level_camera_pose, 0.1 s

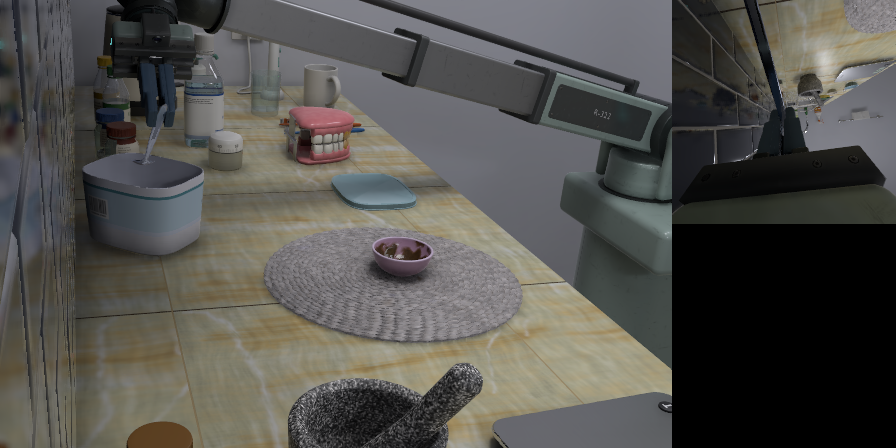R -188 252 946, 24 57 -79, 95 4 31, 8. Camera 1397, 2 37 93, 100 -6 0
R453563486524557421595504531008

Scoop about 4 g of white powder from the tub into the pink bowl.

R453563487524556420595504531000
